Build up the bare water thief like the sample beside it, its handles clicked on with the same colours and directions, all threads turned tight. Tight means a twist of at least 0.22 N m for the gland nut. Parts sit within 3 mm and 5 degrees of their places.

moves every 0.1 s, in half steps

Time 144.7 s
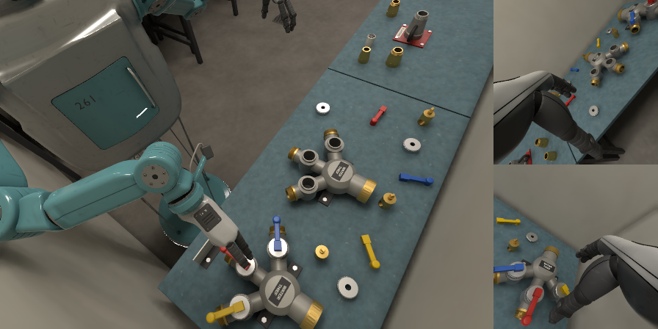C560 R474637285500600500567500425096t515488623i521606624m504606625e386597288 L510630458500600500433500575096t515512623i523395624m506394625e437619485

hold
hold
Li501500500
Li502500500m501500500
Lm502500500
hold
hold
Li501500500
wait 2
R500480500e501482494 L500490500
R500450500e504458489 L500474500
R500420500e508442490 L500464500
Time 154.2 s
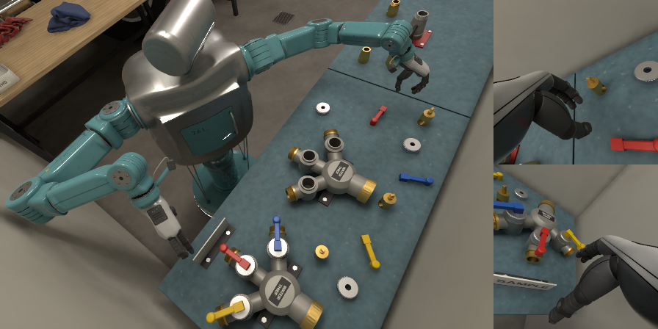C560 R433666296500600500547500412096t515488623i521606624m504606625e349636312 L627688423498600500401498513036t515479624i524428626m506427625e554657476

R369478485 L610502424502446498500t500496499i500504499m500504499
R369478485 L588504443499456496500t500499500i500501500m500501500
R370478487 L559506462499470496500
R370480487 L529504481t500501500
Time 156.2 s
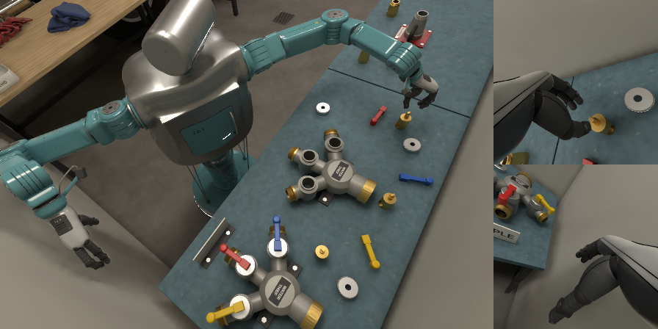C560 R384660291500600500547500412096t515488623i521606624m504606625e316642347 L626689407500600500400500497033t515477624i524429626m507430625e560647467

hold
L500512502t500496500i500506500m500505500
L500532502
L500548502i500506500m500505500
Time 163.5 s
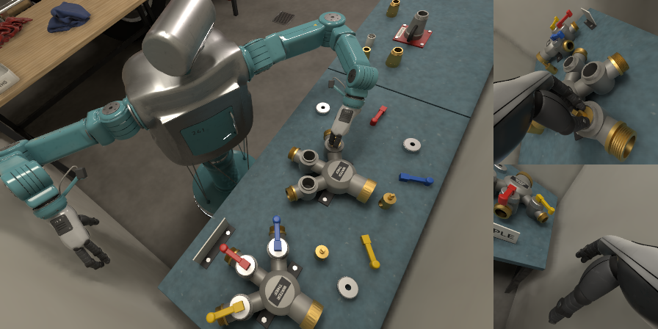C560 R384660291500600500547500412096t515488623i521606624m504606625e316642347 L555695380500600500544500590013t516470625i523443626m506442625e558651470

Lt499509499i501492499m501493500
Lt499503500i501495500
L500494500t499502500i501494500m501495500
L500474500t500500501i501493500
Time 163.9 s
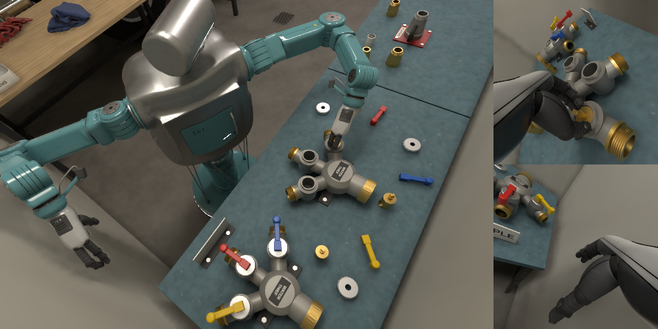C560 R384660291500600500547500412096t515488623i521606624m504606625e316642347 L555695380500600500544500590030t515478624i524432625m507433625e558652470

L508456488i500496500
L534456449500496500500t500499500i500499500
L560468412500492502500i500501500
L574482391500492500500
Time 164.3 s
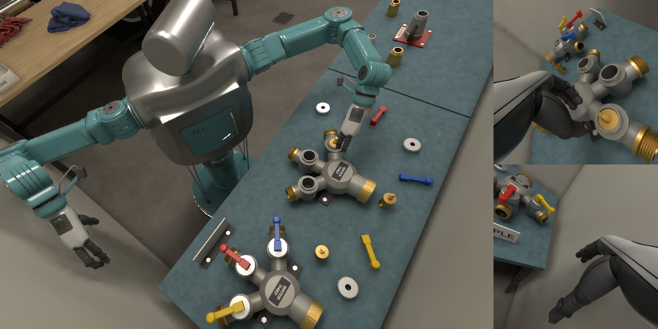C560 R384660291500600500547500412096t515488623i521606624m504606625e316642347 L561686370499600500542500591034t515477624i524428625m507430625e563641461

L577494388500492500500i500501500
L577502388500492500500e514444372
L579506388498490498500e506472372
Re499506496 L579512386498490498500e498494365
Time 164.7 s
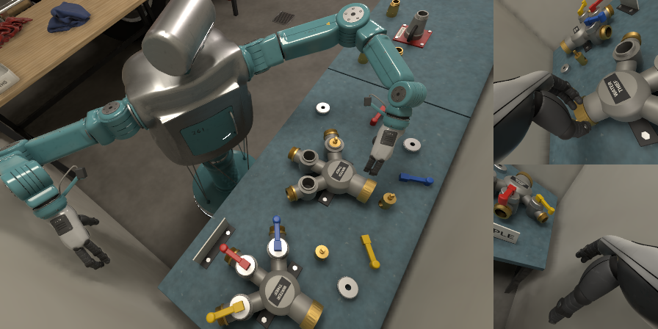C560 R384660291500600500547500412096t515488623i521606624m504606625e316642347 L578686347499600501536500593033t515477624i524429625m507429625e566628434

L572514393498492498500
L557516415500494498500
L538514442500496498500
L520508473
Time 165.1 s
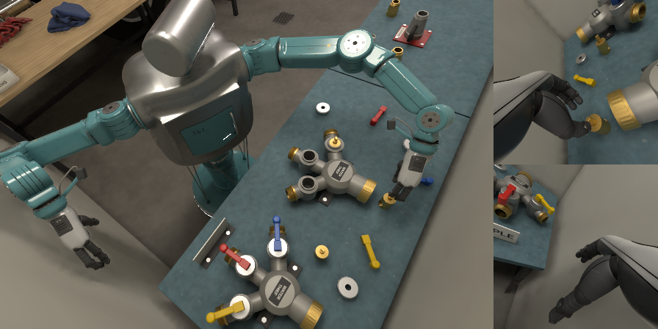C560 R384660290500600500547501412096t515488623i521606624m504606625e317643347 L589688330499600501533500595033t515477624i524429625m507429625e563632410

L506504492
hold
hold
L502522500498498500500m500501500
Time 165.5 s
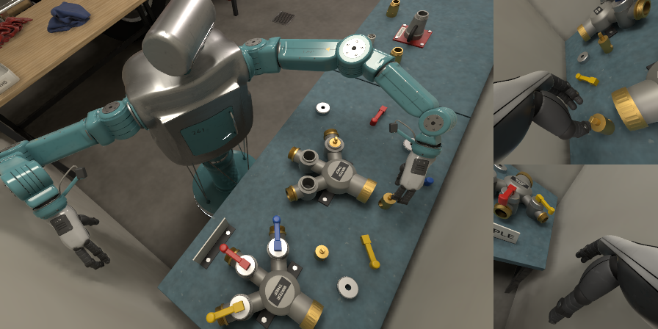C560 R384660291500600500547500412096t515488623i521606624m504606625e317643347 L590689328500600500532500595033t515477624i524429625m507429625e562633408

L502542500t500496500i500504500m500505500
L502554502
L502550502500500498500t500496500i500505500m500505500
L500542502t500496500i500505500m500505500e499508494
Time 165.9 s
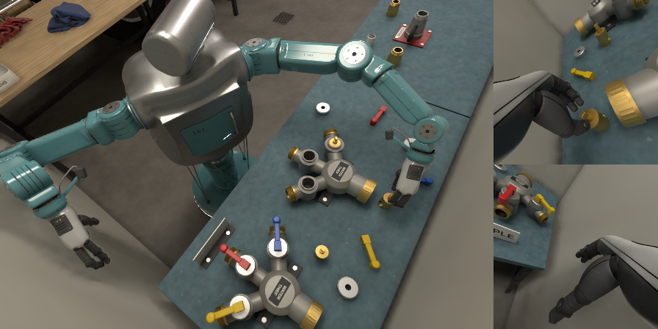C560 R384660291500600500547500412096t515488623i521606624m504606625e317643347 L591699328500600500531500595025t515474624i524433625m507434625e563637408

L500530500i500505500m500505500e496500491
L500514498t500496500i500505500m500505500e496498493
L500506500t500496500i500505500m500505500
Lt500496500i500505500m500505500
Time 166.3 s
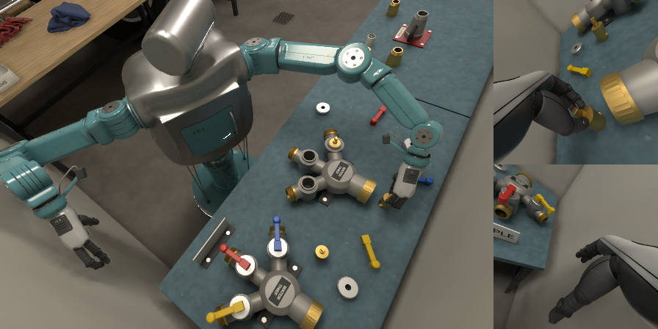C560 R384660291500600500547500412096t515488623i521606624m504606625e317642347 L591703328500600499531500595014t515469624i524439625m507440625e562637407

Lt500496500i500505500m500505500
Lt500496500i500505500m500505500
Lt500499500i500501500m500501500
Lt500493498i499503499m499503498
Lt501487495i498506497m499506496
Lt501483494i498508497m499508496
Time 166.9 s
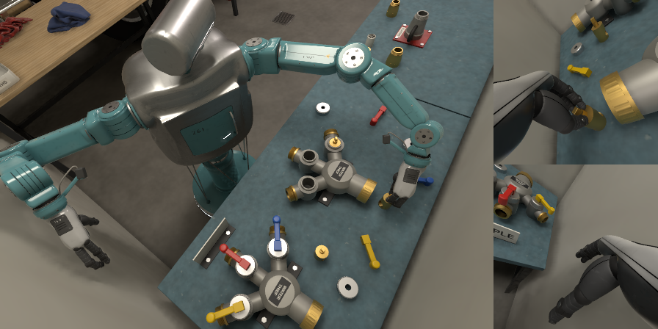C560 R384660291500600500547500412096t515488623i521606624m504606625e317642347 L591703328500600500531500595007t516465624i524443625m506445625e562637407

Lt501485495i498508497
Lt501485495i498509497
L500484500
L500456500
L496418501
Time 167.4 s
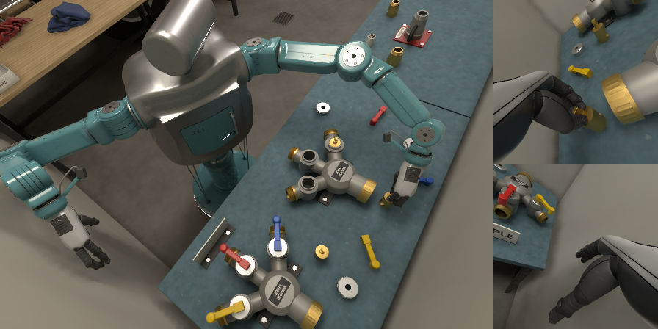C560 R384660291500600500547501412096t515488623i521606624m504606625e317642347 L591699328500600500531500595006t515465624i524443625m506445625e562635407

L491386504500502500500
L482372512500506500500
L471372519500510500500
L454384531500516500500
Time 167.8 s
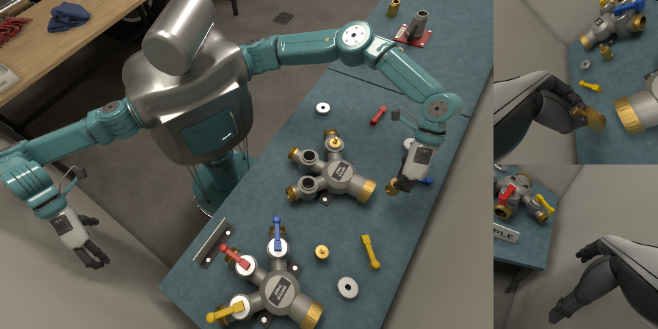C560 R384660291500600500547500412096t515488623i521606624m504606625e317642347 L587675330500600499535500594006t515465624i524443625m506445625e562623413

L436400543500522500500
L418426556500530502500
L406454563500534502500e500472572
L396486567502538502500e502490573
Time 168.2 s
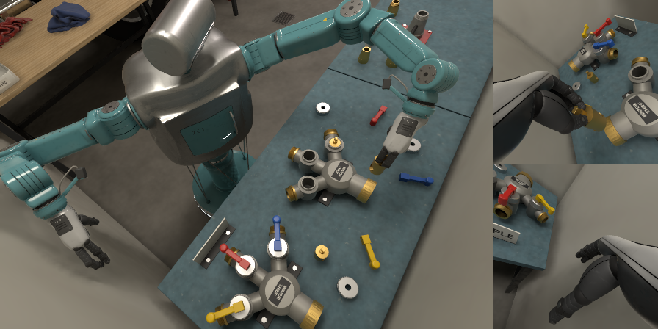C560 R384660291500600500547500412096t515488623i521606624m504606625e317642347 L574660339500600499550501587006t515465624i524443625m506445625e562615426

L393510570502538502500e507510568
L397530569500538502500e508522564
L400544566500538502500
L402554563500536502500
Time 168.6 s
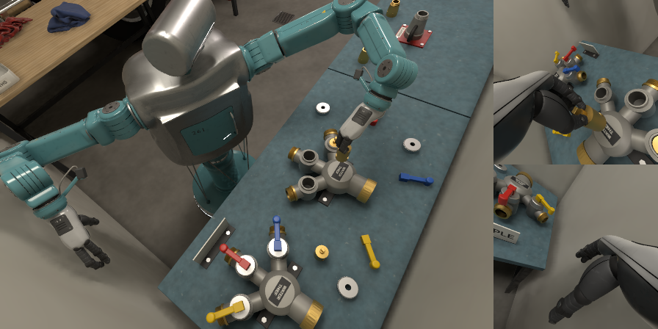C560 R384660291500600500547500412096t515488623i521606624m504606625e317643347 L550664355501600499574500568006t515465624i524443625m506445625e563618440

L406564563500534502500
L418562554500530502500
L439554540500522502500
L462536523500514502500
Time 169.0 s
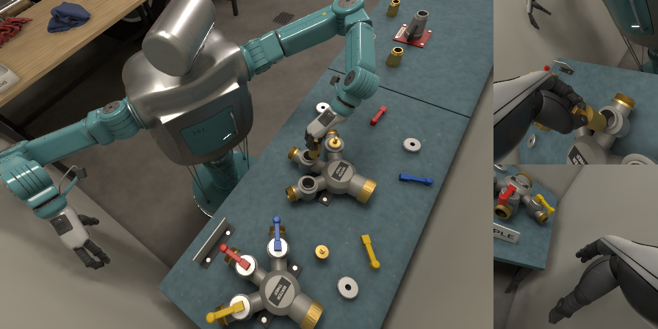C560 R384660291500600500547500412096t515488623i521606624m504606625e317643347 L533677366500600499586500551006t515465624i524443625m506445625e564625446

L484516510
hold
hold
hold
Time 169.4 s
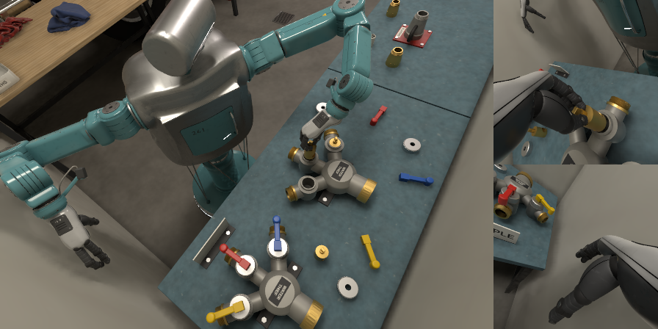C560 R384660291500600500547500412096t515488623i521606624m504606625e317643347 L531679368500600499587501549006t515465624i524443625m506445625e564626447

L500500500
L500502502
L498504502
L498504502
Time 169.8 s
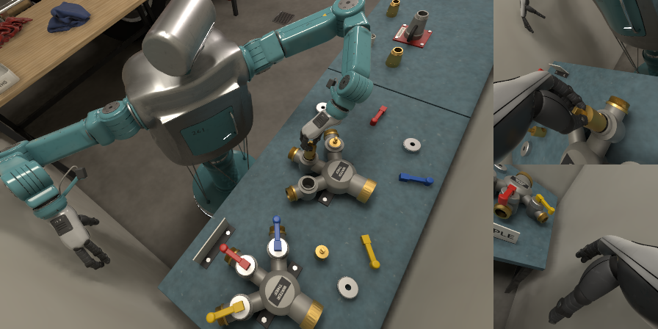C560 R384660291500600500547500412096t515488623i521606624m504606625e317643347 L531680368500600499587501549006t515465624i524443625m506445625e565626447

L498508502
L500512502
L500510502
L500502500
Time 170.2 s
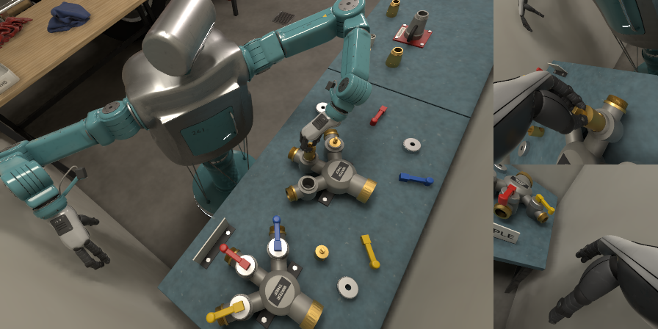C560 R384660291500600500547500412096t515488623i521606624m504606625e317643347 L531682368499600500587501549006t515465624i524443625m506445625e565627447

L500498500500500498500
hold
hold
L500512500
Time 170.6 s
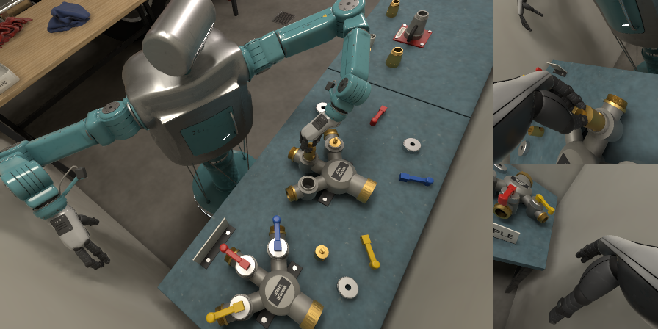C560 R384660291500600500547500412096t515488623i521606624m504606625e317643347 L531683368500600499587500549006t515465624i524443625m506445625e565627447

L502528500
L502542500
L502544502
L502538502
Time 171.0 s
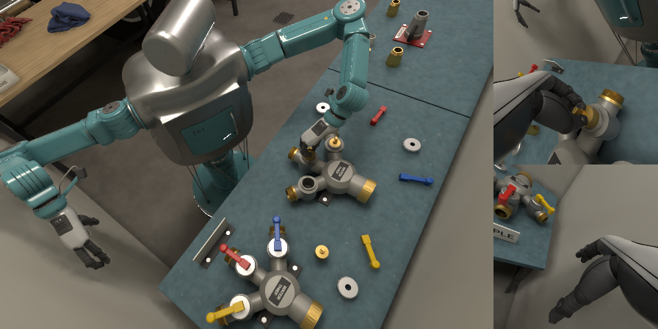C560 R384660291500600500547500412096t515488623i521606624m504606625e317643347 L532691368500600500587500549006t515465624i524443625m506445625e565628446

L500526500
L500516500
L500508500
hold
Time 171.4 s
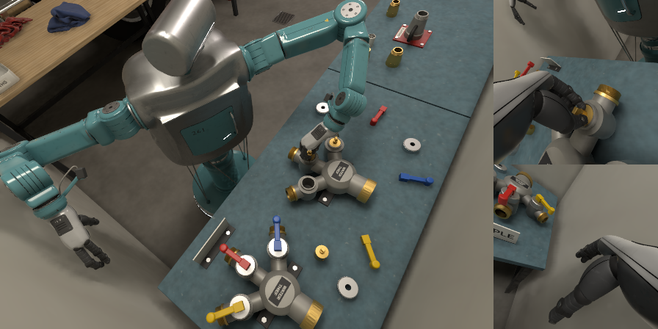C560 R384660291500600500547500412096t515488623i521606624m504606625e317643347 L532695368500600499587500549006t515465624i524443626m506445625e566629445

hold
L500500500500498500500t500489496i498507497m500505498
Lt500496499i499503499m500502499
L500498502500498500500t500501500i500499500m500499500
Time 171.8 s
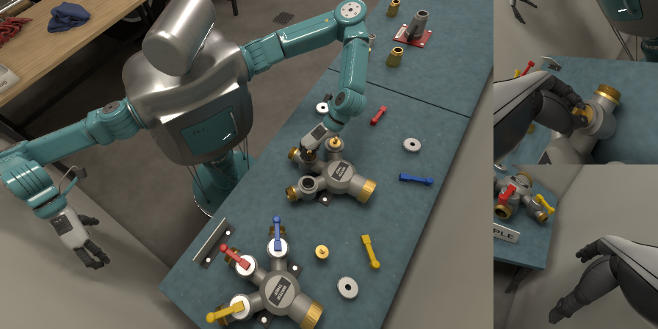C560 R384660291500600500547500412096t515488623i521606624m504606625e317643347 L532695368500600499587500549007t515466624i524443625m506445625e566629445

Lt500501500i500499500m500499500
Lt500502500i500498500m500498500
L500500500t500502500i500498500m500498500
Lt500505500i500493500m500492500
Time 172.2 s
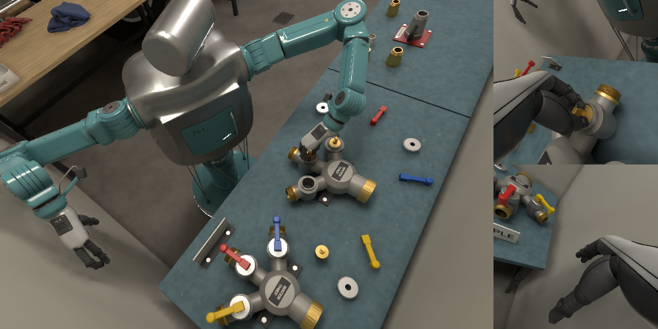C560 R384660291500600500547500412096t515488623i521606624m504606625e317643347 L532695368500600499587500550013t515468624i524440626m506442625e566629446

Lt500505500i500492499m500490499
Li500494500
Lt500505501i500497500m500497500
L500486500t500504501
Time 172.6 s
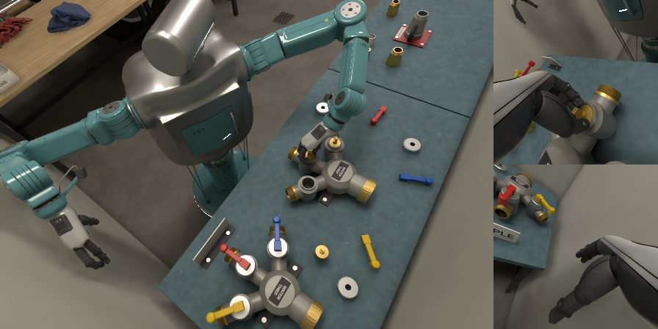C560 R384660291500600500547500412096t515488623i521606624m504606625e317643347 L532695368500600499587500550025t515473624i524434625m506433625e566629446

L500464500t500502500
L500442500t500499500
L500432500
L500426500i500501500
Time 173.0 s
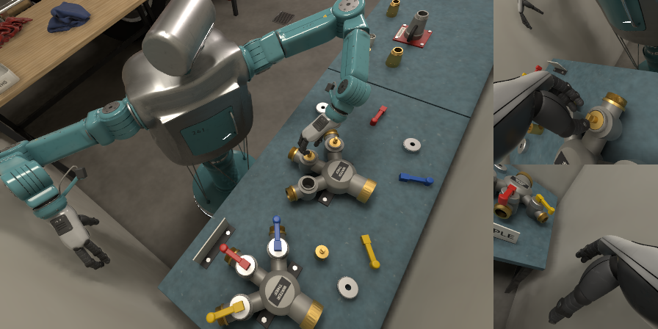C560 R384660291500600500547500412096t515488623i521606624m504606625e317643347 L532683368500600499587500550025t515473624i524433625m506433625e565627447

L500426500
L500436500
L500452500
L500472500
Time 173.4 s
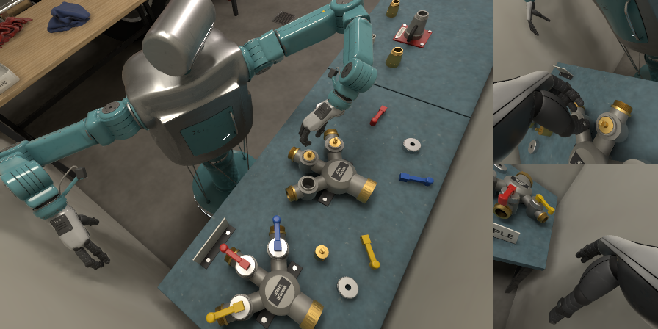C560 R384660291500600500547500412096t515488623i521606624m504606625e317643347 L532670368500600499587500550024t515473624i524434625m506433625e564623448

L500488498
hold
hold
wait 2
L504500501500498500500
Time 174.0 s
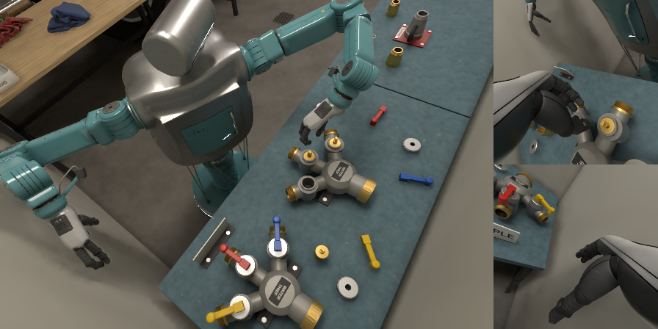C560 R384660291500600500547500412096t515488623i521606624m504606625e317643347 L532670368500600499587500550024t515473624i524434625m506433625e564623448

L511500502500496498500
L521498503500492498500
L531496503497490497500
L540496505495486497500e498510525
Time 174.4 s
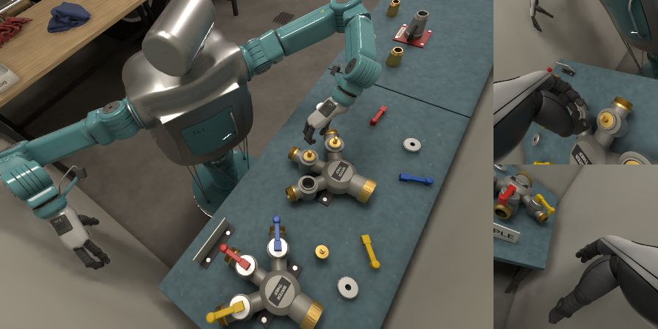C560 R384660291500600500547500412096t515488623i521606624m504606625e317643347 L536669368502600499584499554024t515473624i524434625m506433625e564624450

L549496507495484497500e497514531
L556496510493482497500e497522531
L562500512494480499500e497528531
L567502516494478499500e495530534
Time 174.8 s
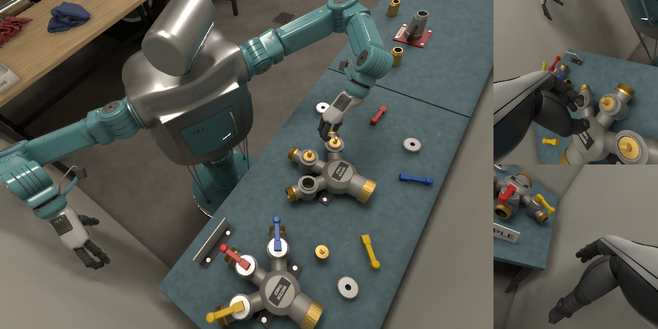C560 R384660291500600500547500412096t515488623i521606624m504606625e317642347 L547669370503600494576501565024t515473624i524434625m506433625e563629456

L568506517494476499500e495536532
L568510517494476501500e496544528
L565516516495476503500e496552519
L562522512495478505500
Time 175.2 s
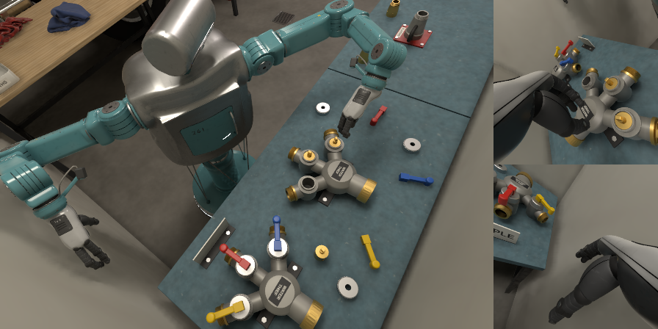C560 R384660291500600500547500412096t515488623i521606624m504606625e317642347 L562671374503599490564506577024t515473624i524434625m506433625e562638462

L555530506495480507500
L547536500496482509500
Re500500498 L537540490496484509500e502578483
L528542477496490509500e506594464
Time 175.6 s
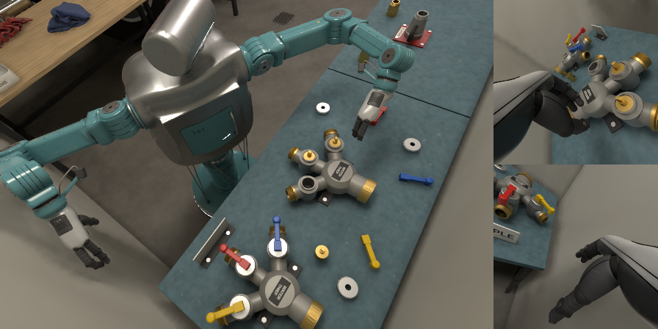C560 R384660291500600500547500412096t515488623i521606624m504606625e317642347 L571678375498599487553512584024t515473624i524434625m506434625e562647463

Re500502500 L517544457498494509500e508592445
L512542438497496507500e507570433
L516540416492494502500e506556427
L523530394485490497500e506544419
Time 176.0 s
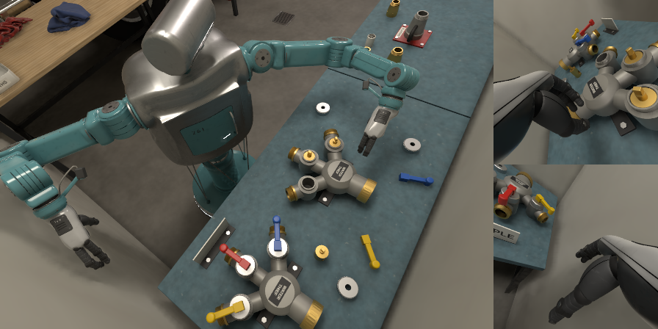C560 R384660291500600500547500412096t515488623i521606624m504606625e317642347 L574685365493599485549516586024t515473624i524434625m506434625e563663450

L520522379484490493500e504534409
L507512369486494493500e500522400
L478508366491498498500e494512391
L441510366500500510500e487502382
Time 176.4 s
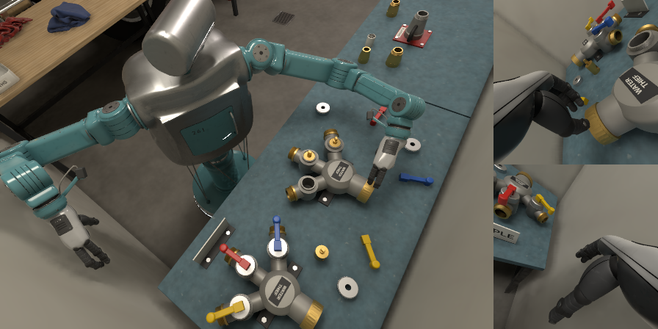C560 R384660291500600500547500412096t515488623i521606624m504606625e317642347 L576690335497597476545523586024t515473624i524434625m506434625e563669429

L413506372510502516500e481490379
L403496381516504515500e475476381
L401486391516506509500e468466388
L406480404515504501500e465458399
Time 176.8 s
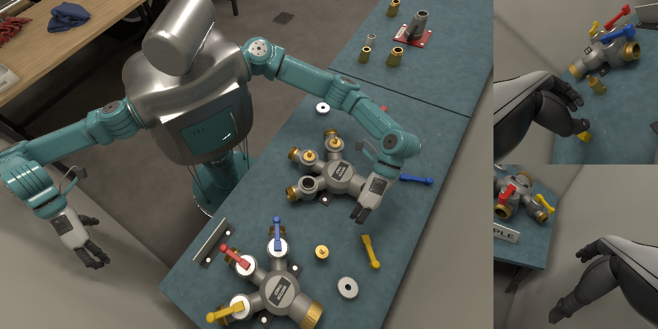C560 R384660291500600500547501412096t515488623i521606624m504606625e317643347 L556690310487598486546519587024t515473624i524434625m506434625e558664403

L416474419513504495500e462454412
L427470432513502493500e460450425
L436470445510500491500e463452437
L447472455508500490500e464456451
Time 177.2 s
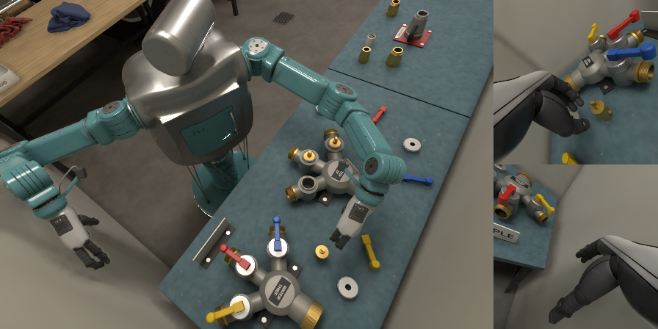C560 R384660291500600500547500412096t515488623i521606624m504606625e317643347 L540684296491600496548508587024t515473624i524434625m506434625e550654386

L457474465506498488500e470460458
L467476471504498489500e474464469
L477482479502498491500
L485486487503498493500
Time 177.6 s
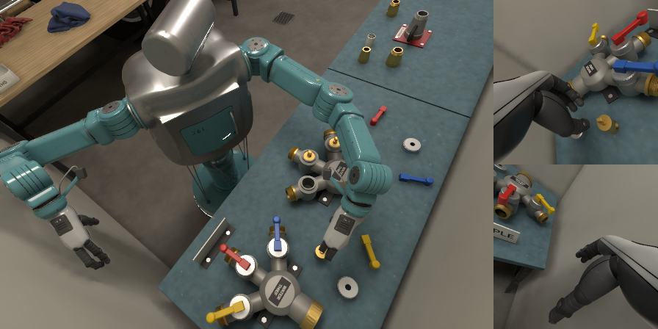C560 R384660291500600500547500412096t515488623i521606624m504606625e317642347 L533679290498600499548501588024t515473624i524434625m506434625e544646379

L492494494
hold
hold
L500522500t500501500i500498500m500499500
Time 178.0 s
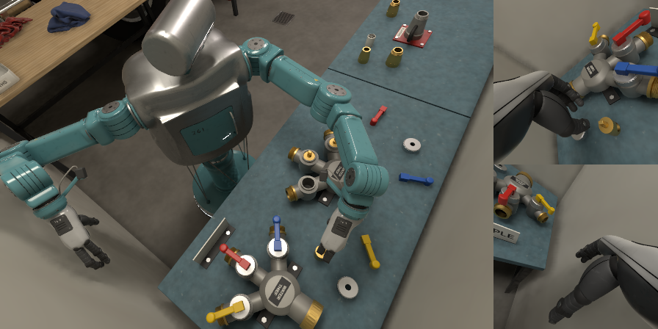C560 R384660291500600500547500412096t515488623i521606624m504606625e317642347 L532679289500600500547500588024t515473624i524434625m506434625e543645378

L500544500t500505500i500495500m500496500
L502552502
L502544500t500503500
L500524500
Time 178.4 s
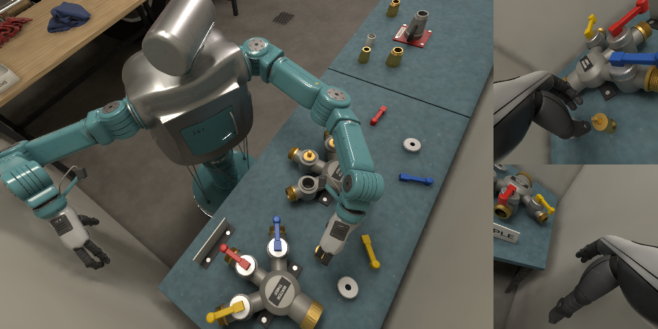C560 R384660291500600500547500412096t515488623i521606624m504606625e317642347 L532688289500600500547500588032t515477624i524429625m506430625e543651379

L498508500
hold
hold
hold
